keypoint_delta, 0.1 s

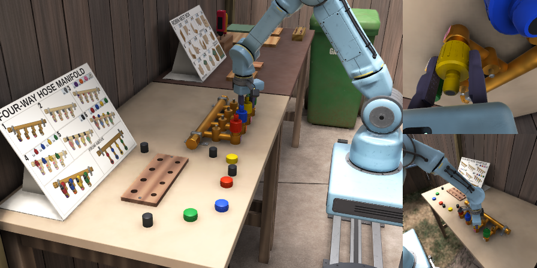R 142 596 1446, 0 100 1, -85 1 -53, 36. Camera 662, 0 44 90, 100 0 0

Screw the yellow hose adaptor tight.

R499500510497500472499500527
